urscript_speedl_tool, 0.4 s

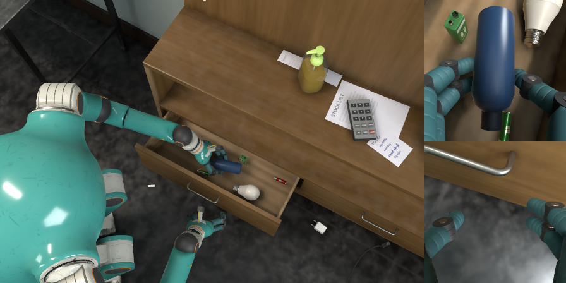R -52 1531 380, 27 77 57, 96 -19 -20, 70, tips 0 -44 145, 12 43 147, -12 43 147. L -9 1571 584, 57 80 -17, -21 -6 -98, 35, tips 0 26 145, 12 -28 146, -12 -25 146. Camera 1737, -3 92 40, 100 3 0

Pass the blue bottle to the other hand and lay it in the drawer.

speedl(in_tool([0.000, 0.000, 0.000, 0.00, 0.00, 0.00]), a=5) # right
rq_move(112) # right
set_thumb([0.000, 0.000, 0.000]) # right
set_index([0.000, 0.000, 0.000]) # right
set_middle([0.000, 0.000, 0.000]) # right
speedl(in_tool([0.000, 0.000, 0.055, 0.00, 0.00, 0.00]), a=5) # left
rq_move(213) # left
set_thumb([0.000, 0.000, 0.000]) # left
set_index([0.000, 0.000, 0.000]) # left
set_middle([0.000, 0.000, 0.000]) # left
